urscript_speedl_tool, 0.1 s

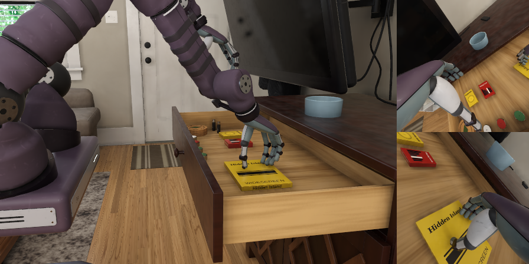R 158 316 897, -4 100 -2, 82 5 57, 61, tips 15 5 140, 22 81 141, 4 80 141, -12 81 136, -27 83 121. L 58 70 1172, 0 100 0, -99 0 -16, 114, tips 15 24 137, 21 -109 141, 4 -109 140, -13 -110 136, -28 -111 118. Camera 347, 0 24 97, 100 1 0

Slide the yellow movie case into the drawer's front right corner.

speedl(in_tool([-0.089, -0.101, 0.004, 0.00, 0.00, 0.00]), a=5) # right
rq_move(119) # right
set_thumb([0.000, 0.000, 0.000]) # right
set_index([0.000, 0.000, 0.000]) # right
set_middle([0.000, 0.000, 0.000]) # right
set_ring([0.000, 0.000, 0.000]) # right
set_little([0.000, 0.000, 0.000]) # right
speedl(in_tool([0.001, 0.000, 0.000, 0.00, 0.00, 0.00]), a=5) # left
rq_move(0) # left
set_thumb([0.000, 0.000, 0.000]) # left
set_index([0.000, 0.000, 0.000]) # left
set_middle([0.000, 0.000, 0.000]) # left
set_ring([0.000, 0.000, 0.000]) # left
set_little([0.000, 0.000, 0.000]) # left
